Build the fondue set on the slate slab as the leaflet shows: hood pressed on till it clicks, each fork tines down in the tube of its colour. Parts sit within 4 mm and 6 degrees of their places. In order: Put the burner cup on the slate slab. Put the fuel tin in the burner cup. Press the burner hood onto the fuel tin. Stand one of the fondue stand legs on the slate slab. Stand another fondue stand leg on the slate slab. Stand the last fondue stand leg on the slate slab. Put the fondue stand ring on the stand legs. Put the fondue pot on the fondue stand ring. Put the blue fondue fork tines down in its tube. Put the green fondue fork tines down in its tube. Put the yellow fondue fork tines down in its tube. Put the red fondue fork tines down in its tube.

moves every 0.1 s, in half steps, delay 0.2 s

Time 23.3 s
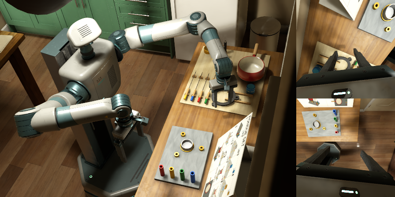C547 R441811470500600500451500413128e356746462 L551866569499600500403499475066e523795650

L613510605500462498500
L611514605500464498500
L611518605500466498500
L609524603500468498500e504520508
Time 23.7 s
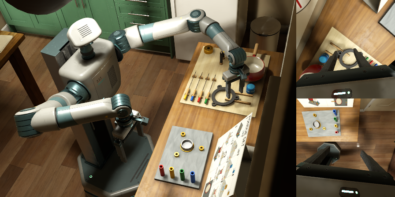C547 R441811470500600500451500413128e356746462 L569868586500600500411499455066e523798658

L601530595500472498500
L591534585500478498500
L567538565500484498500
L546538544502488498500
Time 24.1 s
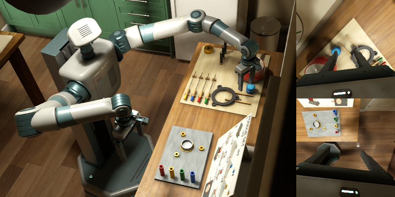C547 R441811470500600500451500413128e356746462 L586872601500600499419499441066e524801660

L524528524
hold
hold
hold
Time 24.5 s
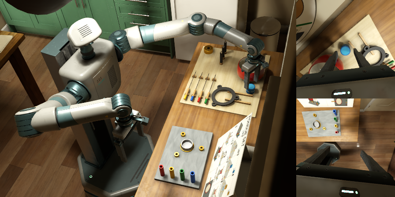C547 R441811470500600500451500413128e356746462 L592877606500600500422500437066e524804659

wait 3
L496498500
hold
hold
L498498500
hold
hold
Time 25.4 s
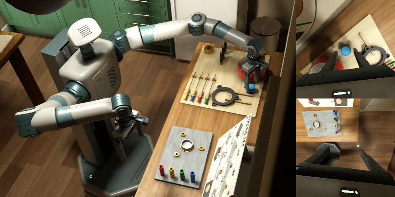C547 R441811470500600500451500413128e356746462 L592878606500600500422500437066e524804659

hold
L496510502
L496524502
L496534502498500502500
L498536502
L498528502
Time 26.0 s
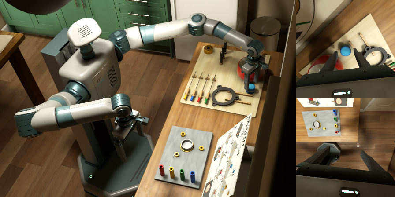C547 R441811470500600500451500413128e356746462 L591881606500600500422500437066e524806659

L498522500500500500500
L498512500
hold
hold
